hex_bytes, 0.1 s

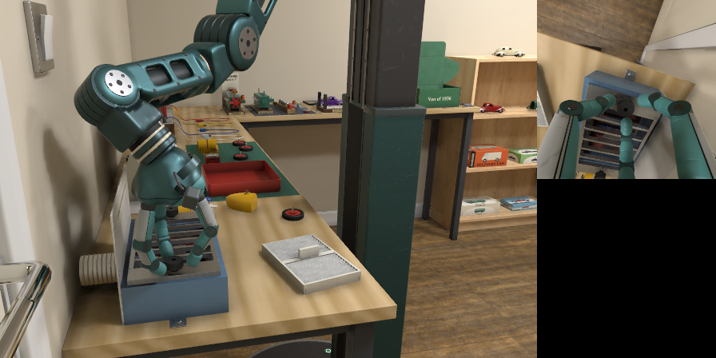R -139 312 607, 0 100 0, -100 0 0, 38, tips 0 -27 152, 24 14 152, -24 14 153. Base. Camera 401, 0 30 95, 100 0 0

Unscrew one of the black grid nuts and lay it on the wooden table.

80180080D7F87FCAA6BED800800800800800800800800800800800800
